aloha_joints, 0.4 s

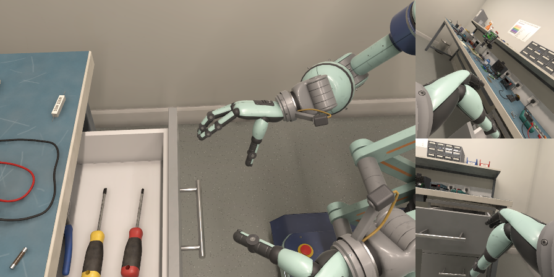R joints 19 26 -41 132 -14 -69 73, 524 -68 84, 56 39 -73, 83 -25 50, 96, tips 15 -12 123, 21 106 124, 4 106 125, -13 107 122. L joints 22 25 -5 139 -7 -83 111, 560 291 266, 92 -35 -19, -35 -94 1, 96, tips 15 12 123, 21 -106 124, 4 -106 125, -13 -107 122. Torso joints 174. Camera 601 500 761, -4 -66 -75, -100 6 0
[0.380, 0.432, -0.086, 2.419, -0.128, -1.450, 1.940, 1.00, 0.015, 0.012, 0.123, 0.021, -0.106, 0.124, 0.004, -0.106, 0.125, -0.013, -0.107, 0.122, 0.329, 0.457, -0.710, 2.296, -0.251, -1.199, 1.281, 1.00, 0.015, -0.012, 0.123, 0.021, 0.106, 0.124, 0.004, 0.106, 0.125, -0.013, 0.107, 0.122, 0.174]

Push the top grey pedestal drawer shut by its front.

[0.380, 0.432, -0.086, 2.419, -0.128, -1.450, 1.940, 1.00, 0.015, 0.012, 0.123, 0.021, -0.106, 0.124, 0.004, -0.106, 0.125, -0.013, -0.107, 0.122, 0.329, 0.440, -0.716, 2.237, -0.274, -1.147, 1.291, 1.00, 0.015, -0.012, 0.123, 0.021, 0.106, 0.124, 0.004, 0.106, 0.125, -0.013, 0.107, 0.122, 0.174]
